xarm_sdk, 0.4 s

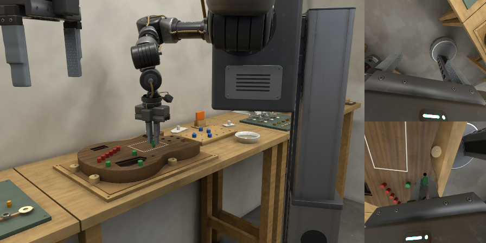R 377 -132 118, 0 -1 -100, -98 21 0, 14. L 322 461 403, 0 0 -100, 0 -100 0, 110. Base. Camera 33 863 443, 23 -94 -24, -97 -23 -1
right.set_servo_cartesian([376.8, -132.3, 118.1, 179.9, -0.3, -102.0])
right.set_gripper_position(111)
left.set_servo_cartesian([321.7, 461.2, 402.8, 180.0, 0.0, 0.0])
left.set_gripper_position(850)
base.move(0.0, 0.0, 0.0)

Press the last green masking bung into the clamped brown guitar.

right.set_servo_cartesian([377.9, -129.1, 114.9, 180.0, -0.1, -102.0])
right.set_gripper_position(56)
left.set_servo_cartesian([321.6, 460.4, 403.2, 180.0, 0.0, 0.0])
